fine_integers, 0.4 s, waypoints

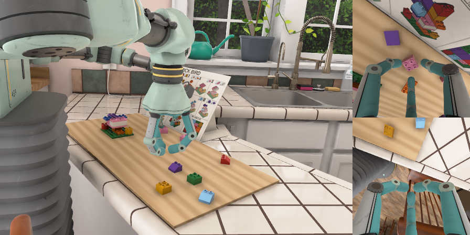R 451 -269 194, 0 0 -100, 30 -96 0, 12, tips 0 -14 133, 12 7 133, -12 7 133. L 563 368 53, 0 1 -100, 100 -2 0, 47, tips 0 32 147, 27 -16 146, -27 -16 146. Base. Camera 345 -838 442, 21 94 -28, 98 -20 5
45095,-26884,19398,31037,4695,31,1214,0,-1439,13300,1206,701,13259,-1204,690,13265,56333,36820,5260,-22392,-22008,-94,4682,0,3176,14678,2689,-1597,14626,-2705,-1557,14626,0,0,0

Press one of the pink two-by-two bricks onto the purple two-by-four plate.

45088,-26873,19402,31035,4694,29,1237,0,-1358,13236,1213,689,13275,-1193,707,13282,56408,36866,3091,-22397,-22006,-97,4717,0,3215,14597,2716,-1625,14635,-2790,-1616,14638,3,-5,0
